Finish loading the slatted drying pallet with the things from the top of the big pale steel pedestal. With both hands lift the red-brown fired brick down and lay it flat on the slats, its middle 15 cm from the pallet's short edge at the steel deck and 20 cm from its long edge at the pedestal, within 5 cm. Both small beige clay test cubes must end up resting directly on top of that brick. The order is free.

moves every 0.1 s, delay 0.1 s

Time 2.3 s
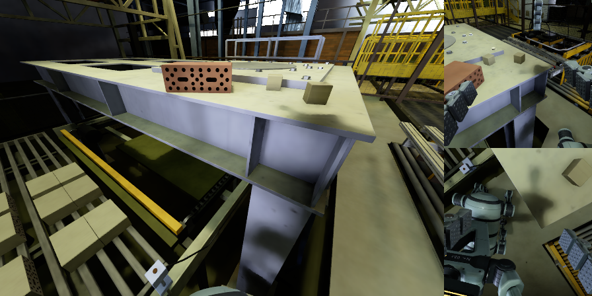C533 R536473328500600500598500518116e580452267 L448471317594514531534481408116e381543272

hold
R500497500 L500497500
R500490500e500491500 L500490500e500490500
R500482500e500482500 L500483500e500482500
R500478499e500478500 L500478499e500478500
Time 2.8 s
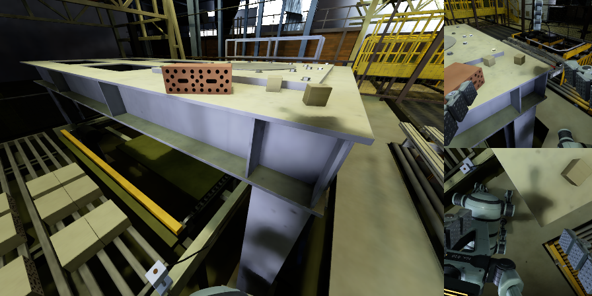C533 R536473328500600500598500518116e580452267 L448470317594514531533481408116e381542272

R500479500e500480500 L500479500e500479500
R500482501e501480500 L500482501e500482500
R500489500e502485499 L500489500e500489499
hold
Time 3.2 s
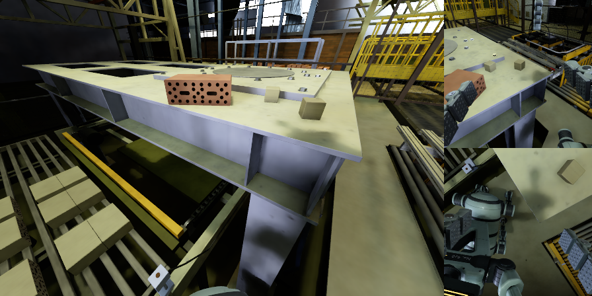C533 R536473328500600500598500518116e580452267 L448471317594514531534481408116e381543272

R500500500
hold
hold
hold
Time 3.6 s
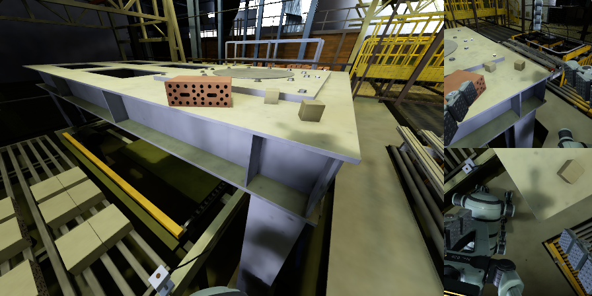C533 R536473328500600500598500518116e580452267 L448471317594514531534481408116e381543272

hold
R499501501500501501500
R496502502501502502500
R493503504501504504500
R490504505502505506500
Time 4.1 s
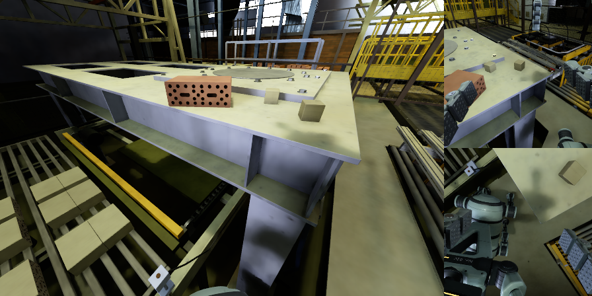C533 R534474328497600501599503515116e581452267 L448471317594514531534481408116e381543272

R487506506502507507500
R484506507502509509500
R481506508502510512500 L500500500
R478505508501512514500
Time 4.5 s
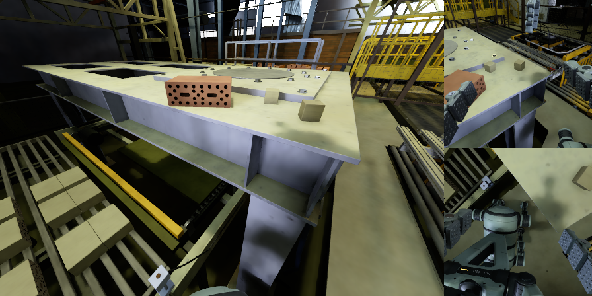C533 R527477332483598505599517502116e584453267 L448471317594514531534481408116e381543272

R475504508500514515500
R472503508499516517500
R470501508497518520500
R469498508495519522500
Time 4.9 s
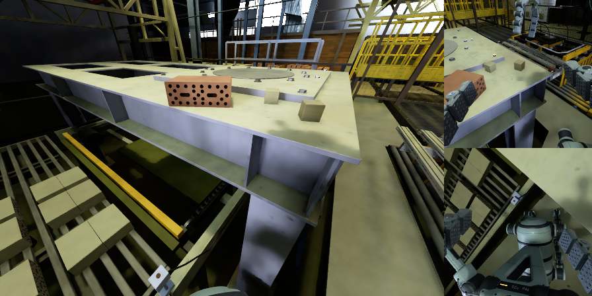C533 R515478335461591510589541478116e588455267 L448471317594514531534481408116e381543272

R468495508493520524500
R467492507490522526500
R469488507487523528500
R471485507483524530500
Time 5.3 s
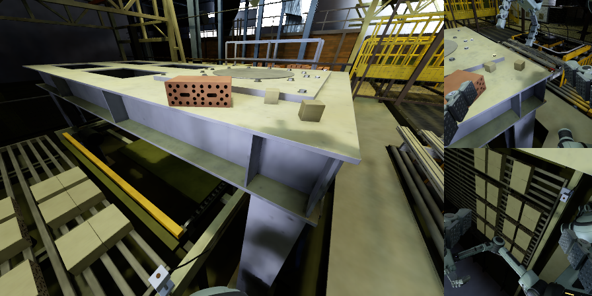C533 R501475338433573515555562445116e593457267 L448471317594514531534481408116e381543272

R474482508480524531500e518510501
R477479509477524532500e518511501
R482477510473524534500e518511500
R489475512470524535500e518512500
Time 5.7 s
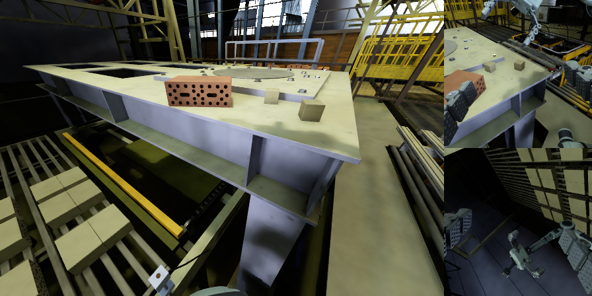C533 R490466342412542524499549413116e600461267 L448471317594514531534481408116e381543272

R496476515468523536500e519512500
R503478517466521538500e518513500
R510482519464520538500e518513500
R517487520463519539500e517514500
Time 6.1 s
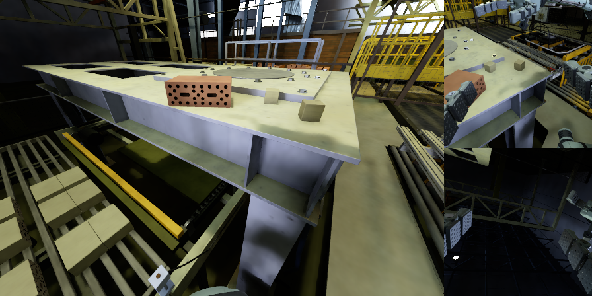C533 R491457350410508542457485411116e608466267 L448471317594514531533481408116e381543272

R523493521463519540500e517514499
R529501522463518540500e516515500
R534507522463517540500e515514500
R537513521464518541500e514513499
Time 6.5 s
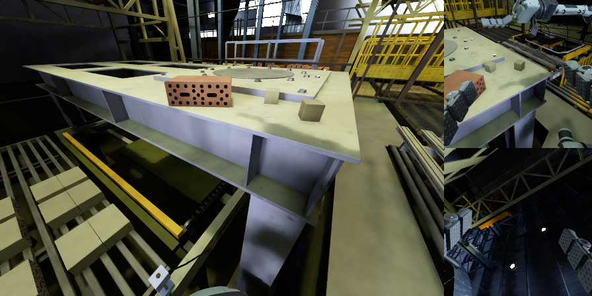C533 R503456359427488568469417453116e615473266 L448471317594514531534481408116e381543272

R539518518465519541500e510510499
R537518515467519539500
R531514513470518533500
R523512510472516529500e494495502
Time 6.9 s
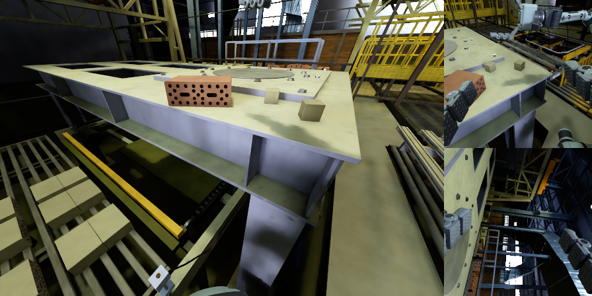C533 R519464366456495590519402504116e618475266 L448471317594514531533481408116e381543272

R522514508472517530500e495498507
R527523508470519533500e496500509
R530531503469522534500e498503511
R529537497469523533500e500506512
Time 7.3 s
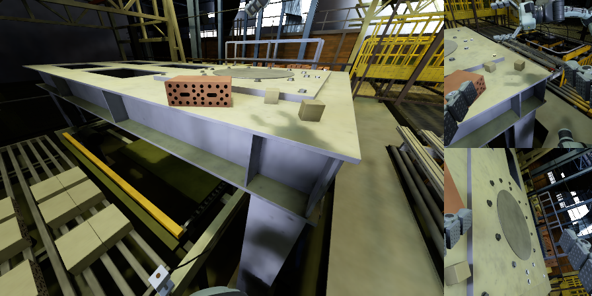C533 R531474369479522595568434531116e617476269 L448471317594514531534481408116e381543272

R527539491470523530500e501507511
R524538485472523526500e501507510
R523536480474523522500e502508510
R522533479476522518500e502509509
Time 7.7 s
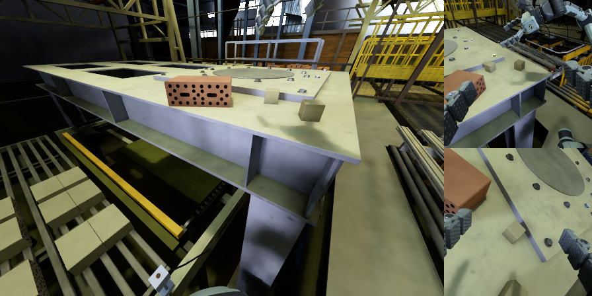C533 R542491362495557582596481519116e618480274 L448471317594514531534481408116e381543272

R522530479478520514500e503510508
R524527480480518510500e504511507
R525523481483516507500e505511506
R524520484485514504500e506511505
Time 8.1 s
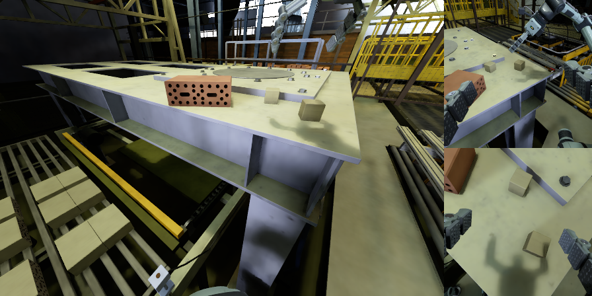C533 R553503353503579562600501494116e621485277 L448471317594514531534481408116e381543272

R523518486487512502500e505510505
R522515488489510501500e505510503
R519512490491509501500e504509502
R515510492493507500500e503507502
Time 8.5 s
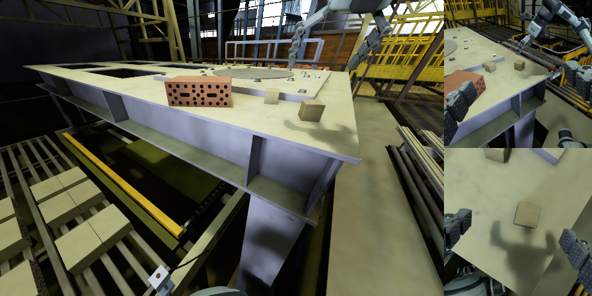C533 R562510347509588546597502478116e623490278 L448471317594514531534481408116e381543272

R511507494495505500500e502504501
R507504496496503500500e501503501
R503502498
R501501500
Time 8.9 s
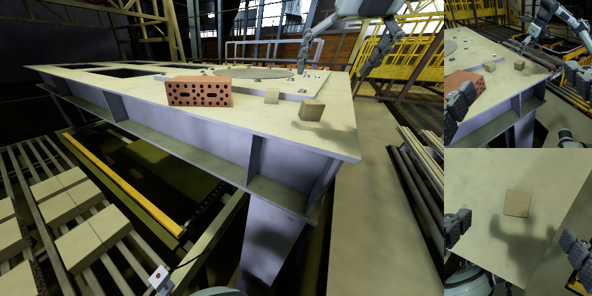C533 R566512345511591541596500473116e624492278 L448471317594514531534481408116e381543272

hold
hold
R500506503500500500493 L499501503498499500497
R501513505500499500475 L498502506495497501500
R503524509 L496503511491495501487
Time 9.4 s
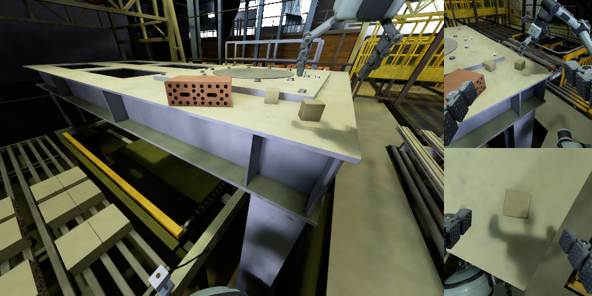C533 R566515346511591540596500473116e625493279 L447471319593516532535477409116e381542272

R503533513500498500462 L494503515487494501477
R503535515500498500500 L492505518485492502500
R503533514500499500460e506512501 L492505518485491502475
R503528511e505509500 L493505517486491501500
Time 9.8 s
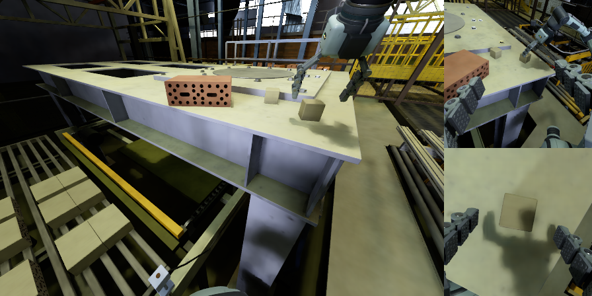C533 R567530352511591540597500475090e627499280 L444473326589526538546460421085e379536271

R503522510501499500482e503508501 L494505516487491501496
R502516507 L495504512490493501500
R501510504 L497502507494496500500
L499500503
